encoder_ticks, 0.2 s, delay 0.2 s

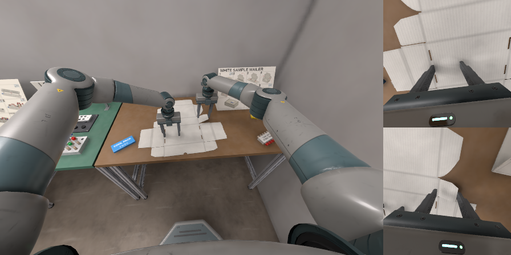R joints 80 13 -90 46 88 -79 29, 786 -135 47, 0 7 -100, 6 -100 -7, 65. L joints 93 15 -123 81 99 -59 65, 659 84 15, 0 0 -100, 6 -100 0, 81. Torso joints 802. Base. Head -4 47. Camera 131 -7 646, 67 -5 -74, -7 -100 0
2954,2198,1025,2567,3046,1147,2377,65,3111,2220,643,2966,3179,1382,2791,81,802,0,0,2048,2003,2588

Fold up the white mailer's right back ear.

2961,2213,1045,2582,3055,1139,2371,64,3097,2216,640,2955,3173,1393,2789,80,801,0,0,2048,2003,2588
